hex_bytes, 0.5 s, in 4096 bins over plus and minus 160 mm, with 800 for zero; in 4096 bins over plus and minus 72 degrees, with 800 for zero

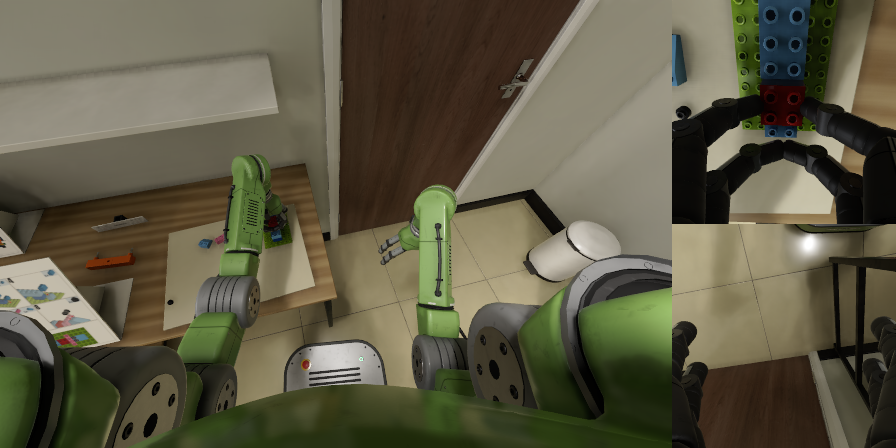R 214 682 307, 0 100 0, -100 0 -9, 126, tips 18 -74 147, 18 74 147, -18 74 147, -18 -74 147. L -208 701 422, 0 100 0, 96 0 27, 24, tips 18 18 145, 18 -22 146, -18 -5 140, -18 5 140. Base. Camera 784, 0 86 52, 100 0 0

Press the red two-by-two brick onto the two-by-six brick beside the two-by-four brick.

80080080080080080000080080080080080080080080080080080080081780084E8027FD7F4EC2800800800800800800800800800800800800800800800
